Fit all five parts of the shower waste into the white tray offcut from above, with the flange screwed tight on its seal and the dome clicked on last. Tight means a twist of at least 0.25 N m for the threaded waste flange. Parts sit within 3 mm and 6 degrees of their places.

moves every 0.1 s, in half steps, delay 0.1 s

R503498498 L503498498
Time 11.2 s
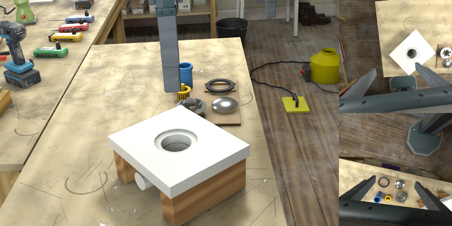C530 R553588530500600500504500400128e622494573 L495574412500600500496500600128e558519355

B504503503
B513511511
B524523521
B534532530
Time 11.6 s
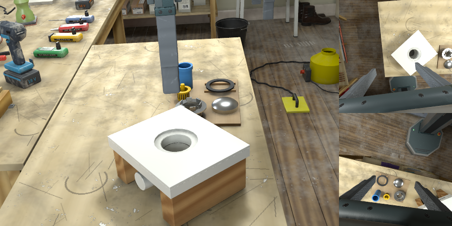C530 R549588526500600499506499400128e618494571 L493573407500600499494501600128e557519351

B540538535
B541539537
B536535533
B528527526
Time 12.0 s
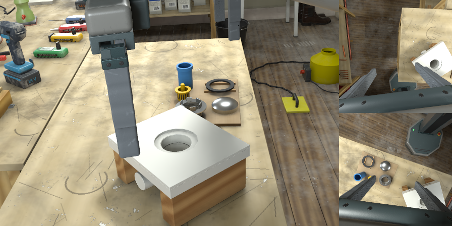C530 R522588493501600500516500401128e589494548 L479576369501600500484500599128e550519325

B517516516
hold
hold
hold
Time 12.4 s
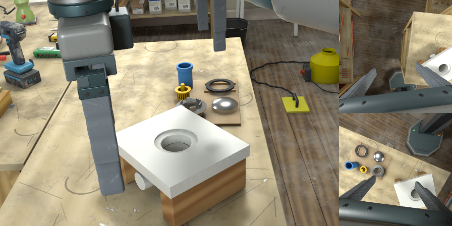C530 R515588482500600500520500402128e577494537 L477574356500600500480500598128e548518310

hold
hold
hold
R501496495
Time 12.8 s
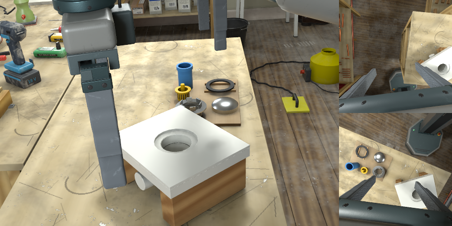C530 R515588483500600500520500402128e576494537 L477575357500600500480500598128e548519311

hold
hold
hold
hold
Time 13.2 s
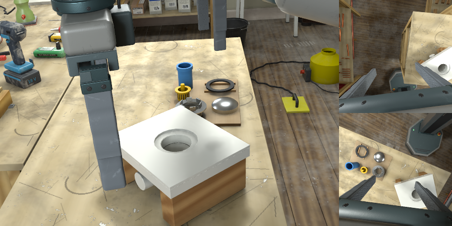C530 R515588483500600500520500402128e576494537 L477574357500600500480500598128e548518311

hold
R503508510500504500460
R509518527500508500460
R512538553500514500460
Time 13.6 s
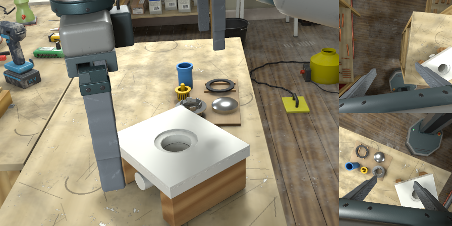C530 R515589484500600500518500402089e577496538 L477575357500600500480500598128e548519311

R515552574500520500460
R517566590500522500460
R516572597501524502476
R518576600503524501500e534566552 L503498498
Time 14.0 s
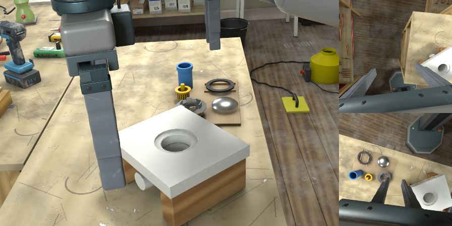C530 R517598497500600499508499400027e581502545 L477574357500600500480500598128e548519311

R519576602503524501500e538560545
R519576602503524501500e536556539
R518574603503524501500e536552535
R519576605502524499500e530544529
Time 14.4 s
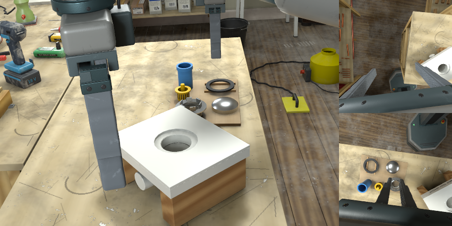C530 R520612514500600499493499400026e589514554 L477574357500600500480500598128e548519311

R519576605502524499500
R519574605503524501500
R518574600503524501500
R517568590503524501500
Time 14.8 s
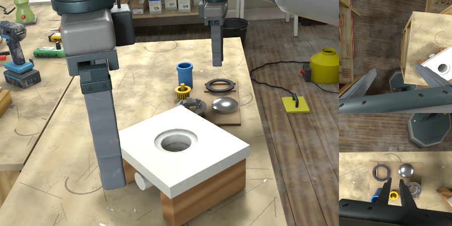C530 R522627534500600499477499403026e595521559 L477574357500600500480500598128e548518311

R516560576503522501500
R513546555503518501500
R508534534503514501500
R504518516
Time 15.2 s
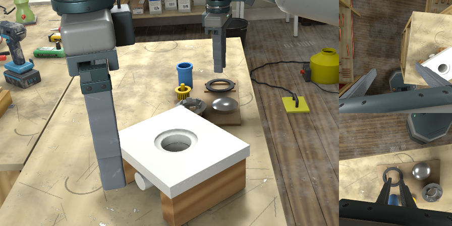C530 R524636545500600500467500406026e596524560 L477574357500600500480500598128e548519311

R503508505
hold
R503498498500500500500
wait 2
R503512501
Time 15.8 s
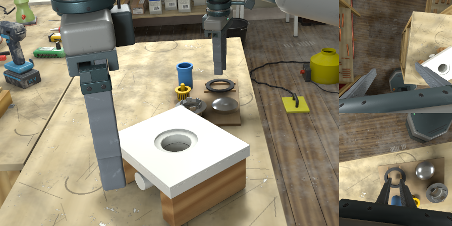C530 R524638546500600500465500406026e596525560 L477574357500600500480500598128e548519311

R501528502
R501548502
R501554502
R503548501
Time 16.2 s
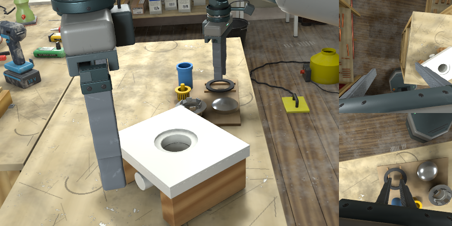C530 R524643546500600500465500406026e595528561 L477574357500600500480500598128e548518311

R502534499
R503518498
hold
hold
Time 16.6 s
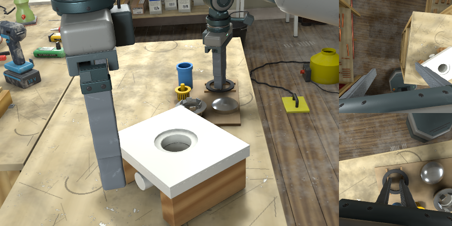C530 R524649547500600500465500406026e593534562 L477574357500600500480500598128e548518311

hold
R502498499
hold
R503496498
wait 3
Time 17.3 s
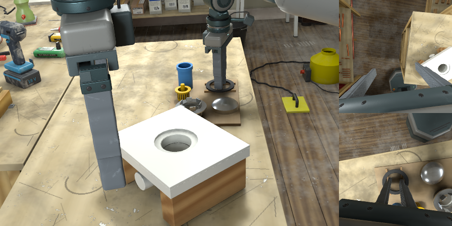C530 R524649546500600500465500406026e593534562 L477574357500600500480500598128e548518311

hold
R502496499500500500513
hold
hold
hold
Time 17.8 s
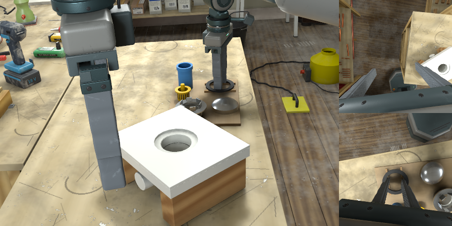C530 R524649546500600500465500406037e593534562 L477574357500600500480500598128e548518311

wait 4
R506498499
hold
R503496498
hold
hold
hold
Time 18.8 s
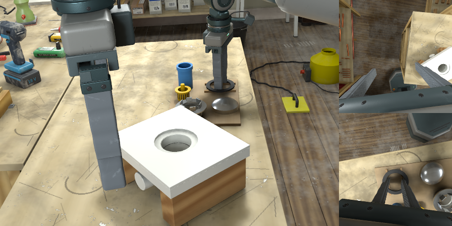C530 R524649546500600500465500406037e593533562 L477574357500600500480500598128e548518311

R503482494
R500464484
R491450457
R482444425e487506498
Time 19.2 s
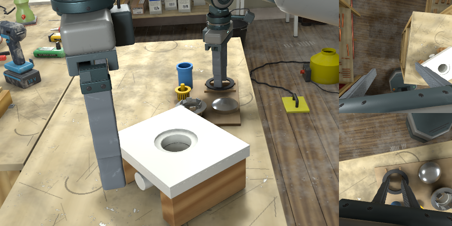C530 R524646545500600500465500406037e594532562 L477574357500600500480500598128e548518311

R474448398e478530501
R470452388e471562505
R474462402e473592509
R480470424e477600508
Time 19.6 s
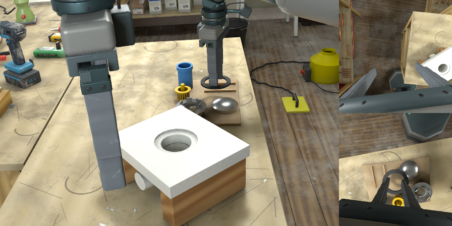C530 R519638528500600501465501406037e591534562 L477574357500600500480500598128e548519311

R487474441e475556501
R489476449e465488488
R485470435e443424468
R478464409e416388447
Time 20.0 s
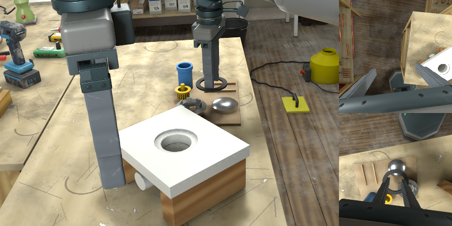C530 R516634518500600501464501407037e587545562 L477574358500600500480500598128e548519311

R469456386
R466456377
R467454374
R468454376
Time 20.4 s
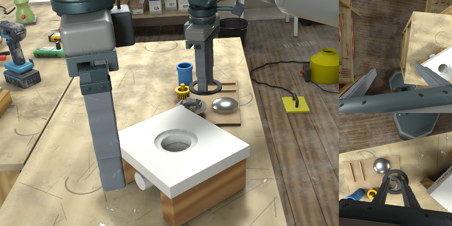C530 R511627500500600501465501406037e572526552 L477575357500600500480500598128e548519311

R468452376
R467452374
R467452374
R466452377
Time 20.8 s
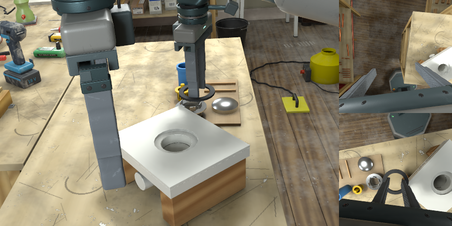C530 R505619479500600501465501406037e557513536 L477574357500600500480500598128e548518311

R466454377
R466456377
R469468377e437486407
R468488380e436506412
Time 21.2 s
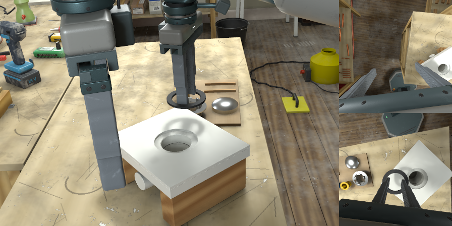C530 R499612458500600501465501406037e546504519 L477574357500600500480500598128e548518311

R474518398e433538432
R480548424e440552447
R489560453
R496556477
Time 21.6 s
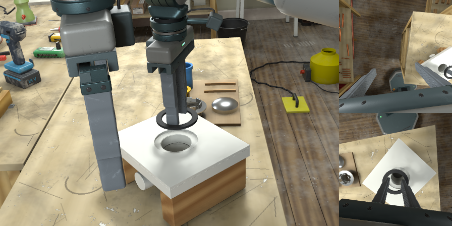C530 R494616441501600501465501406037e535507506 L477574357500600500480500598128e548518311

R501538490
R503518498498500501500
hold
hold
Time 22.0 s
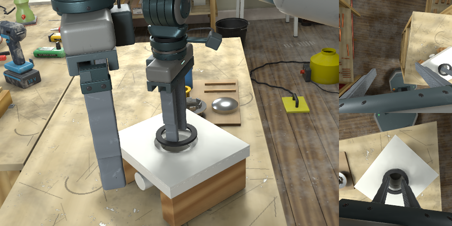C530 R494622439500600500465500406037e531512503 L477574357500600500480500598128e548518311

hold
R502504499
R499508498
R499514498
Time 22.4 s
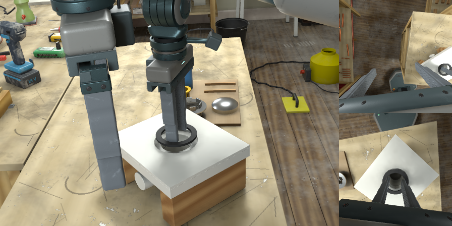C530 R493623439500600500465500406037e531512503 L477574357500600500480500598128e548518311

R502514499
R503514498
R503514498
hold
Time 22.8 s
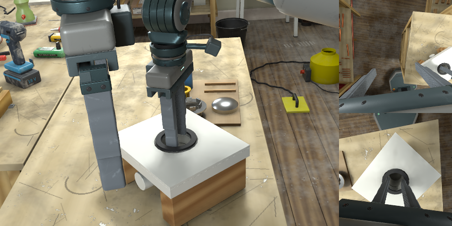C530 R493626439500600500465500406037e531513502 L477574357500600500480500598128e548518311

hold
hold
hold
R502498499501500502490
R502498499501500502490
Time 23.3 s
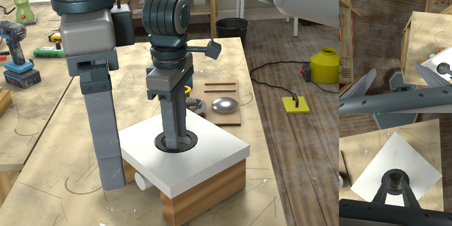C530 R493627439500600500465500406037e530514502 L477574357500600500480500598128e548518311

hold
hold
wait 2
R504482507500496500500
R506470519500490500503
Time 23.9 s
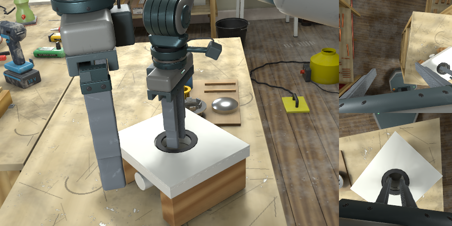C530 R493627439500600500465500406027e530514502 L477574357500600500480500598128e548518311

R510466554500484500500
R513472592500480500500
R517484622500476500500
R518492635500476500500
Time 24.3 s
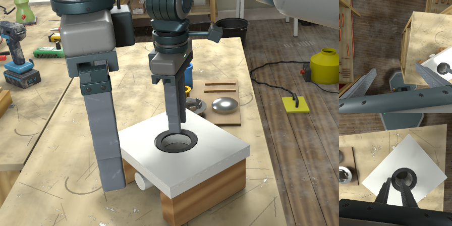C530 R495622452499600500476500403030e538513515 L477574357500600500480500598128e548518311

R520496639500474500500e569538612
R520496639500476500500e573542608
R520496639502474499500e578546603
R521496640502476499500
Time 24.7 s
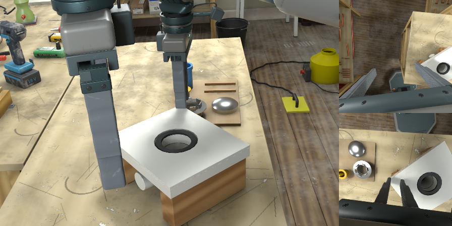C530 R497621477500600499491499400030e551520535 L477574357500600500480500598128e548518311

R521496640502474499500
R519500637502476499500
R518512624503474501500
R514524605503476501500
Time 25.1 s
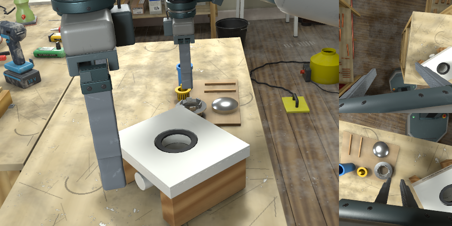C530 R500622498500600498504498400030e563527547 L477574357500600500480500598128e548518311

R510532570503480501500
R506532538502486499500
R503522514
hold
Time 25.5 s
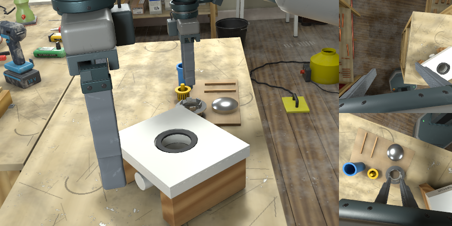C530 R501628510500600499516499401030e570534553 L477574357500600500480500598128e548519311

hold
hold
R503510498501500502539
R503522498501502502500
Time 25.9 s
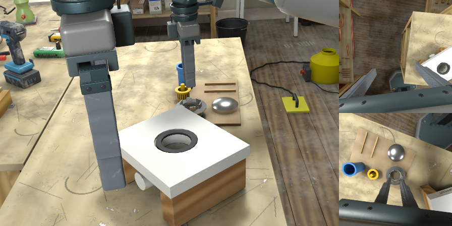C530 R501628510500600499516499401030e570534553 L477574357500600500480500598128e548519311

R503534498503504501500
R502538496e482508492
R503540498500504500500
R503542498500504500500
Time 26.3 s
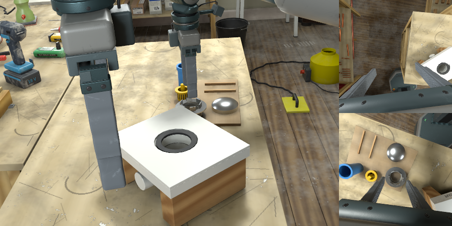C530 R501634510500600500514500401069e569535553 L477574357500600500480500598128e548519311

R503540501501506502500
R502540499
R502534499
R503526498
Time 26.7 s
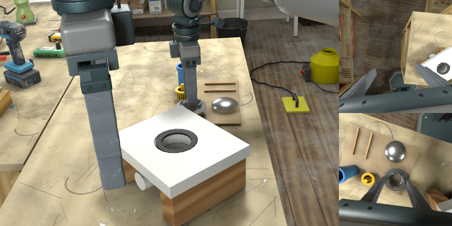C530 R501642510500600501511501401069e566537552 L477574357500600500480500598128e548519311

R503514498
R503506498
hold
hold
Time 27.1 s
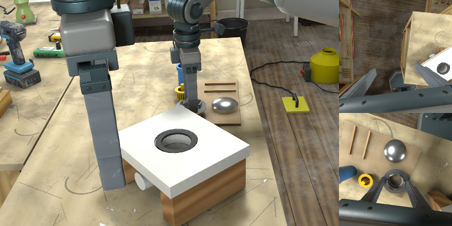C530 R501645510500600501511501401069e565538551 L477574357500600500480500598128e548519311

R502496499
hold
hold
R502496499500500500478
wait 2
R503498498
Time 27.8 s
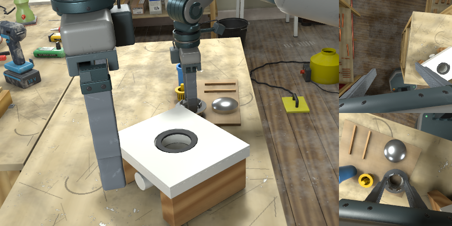C530 R501645510500600501511501401058e565538551 L477574357500600500480500598128e548519311

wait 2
R503478498500496500500
R502456496500490500500
R500420488500480500500
R500394477500474500500e512472500
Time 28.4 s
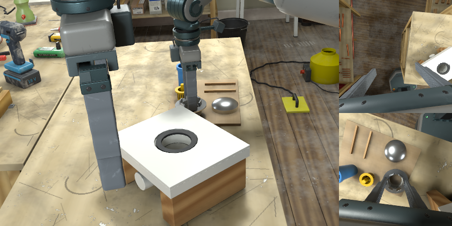C530 R501642510500600501513501401058e566537552 L477574357500600500480500598128e548519311

R498380453500470500500e497458488
R494382430500468500500e477446472
R491402404501468497500e454432452
R489424384501468497500
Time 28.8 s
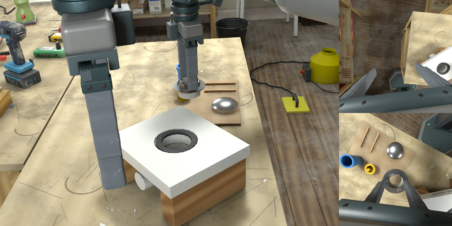C530 R500622501499600500532501405058e565528549 L477574357500600500480500598128e548518311

R487452369499468498500
R487470360498468501500
R487488357498468501500
R486496356498468501500
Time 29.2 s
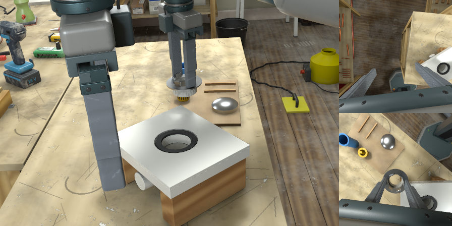C530 R498614482500600501547501412058e556519539 L477575357500600500480500598128e548518311

R485502354497468499500e414478395
R485504357497468499500e418488393
R486506367498468501500e426496399
R489508384498470501500
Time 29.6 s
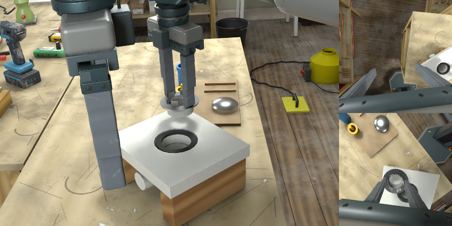C530 R495614458500600500563500423058e542513521 L477574357500600500480500598128e548518311

R493510412498474501500
R496512440498482501500
R498508469498490501500
R502504487
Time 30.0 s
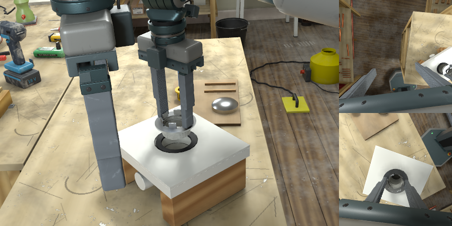C530 R493616441500600500575500434058e533513508 L477574357500600500480500598128e548518311

hold
hold
hold
R502498499
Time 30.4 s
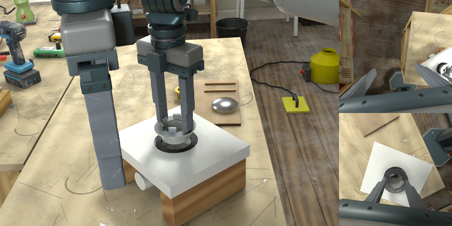C530 R493617440500600499576500435058e533513507 L477574357500600500480500598128e548518311

R502502499
R502506499
R502510499
R502510499
R502510499
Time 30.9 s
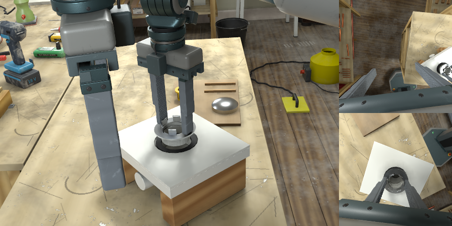C530 R493618440500600500576500435058e532514507 L477574357500600500480500598128e548518311

R503510498
R503510498
R503510498
R502510499
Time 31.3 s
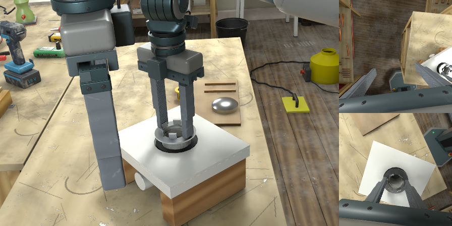C530 R493621440500600500576500435058e531515506 L477574357500600500480500598128e548518311

R502510499
R502510499
R503508498
hold
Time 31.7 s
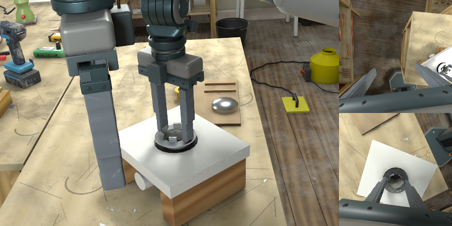C530 R493623440500600499576499435058e531516506 L477574357500600500480500598128e548518311

R502498499
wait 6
R502500499
R502502499500504500500
R502502499500530500500
R502502499500562500500
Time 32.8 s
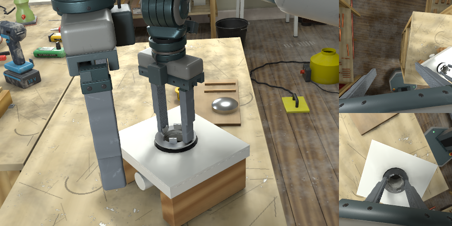C530 R493623440500600500575500434058e531516506 L477574357500600500480500598128e548518311

R502502499500598500500
R502502499500622500500
R502502499500636500500
R502502499500642500500e498474469
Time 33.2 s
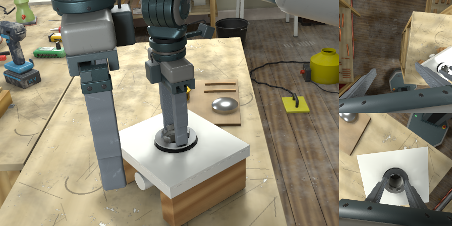C530 R493623440500600500528500404058e531513503 L477574357500600500480500598128e548518311

R502502499500642500500e498480473
R502502499500642500500e496492481
R503502501500642500500e496500489
R503502501500642500500e494506494
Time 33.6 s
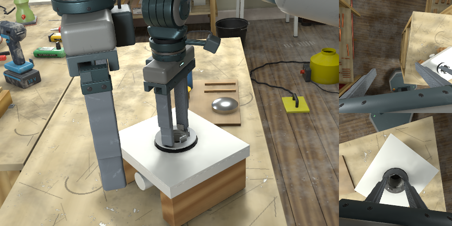C530 R493623439500600500448500415058e532508499 L477574357500600500480500598128e548518311

R503502501500642500500e494506494
R503502501500642500500e494506494
R503502501500642500500e494506494
R503502501500642500500e494508497
